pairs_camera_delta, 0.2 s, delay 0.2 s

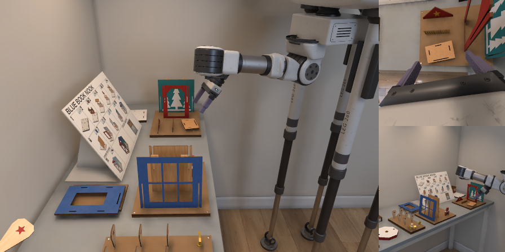R 43 -95 1290, -56 79 25, -22 -43 87, 110. Base. Camera 588, 0 -89 -45

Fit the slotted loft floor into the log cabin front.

position x=-15 y=+45 z=+4 rotation rx=-0.5 ry=-0.3 rz=-0.4 | base forward=+0 left=+0 turn_left=+0.0
